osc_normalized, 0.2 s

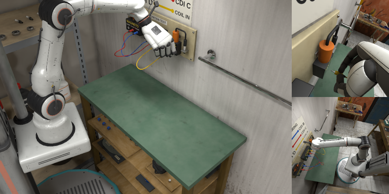R 674 122 284, 26 11 -96, 28 -96 -4, 0, tips 24 53 155, 26 77 157, 9 64 89, -14 60 80, -31 59 72. Base. Camera 67 -999 1049, 31 71 -63, 91 -41 -2

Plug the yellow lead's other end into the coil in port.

[0.034, 0.009, -0.005, -0.003, 0.007, 0.000, 1.00, 0.000, 0.000, 0.000, 0.000, 0.000, 0.000, 0.000, 0.000, 0.000, 0.000, 0.000, 0.000, 0.000, 0.000, 0.000, 0.000, 0.000, 0.000]
